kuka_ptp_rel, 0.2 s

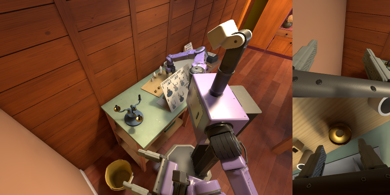R joints 81 116 67 81 80 82 -5, 157 -693 69, -9 15 -99, -85 -52 0, 67. L joints 145 120 77 138 79 55 -17, 432 364 546, 94 -34 -7, -35 -93 -13, 94. Torso joints 836. Base. Camera 380 496 1001, 3 -69 -72, -100 -1 -4

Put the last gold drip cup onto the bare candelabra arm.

R: PTP_REL {A1 1.78, A2 -1.58, A3 -3.83, A4 -1.60, A5 1.55, A6 -2.71, A7 0.55}
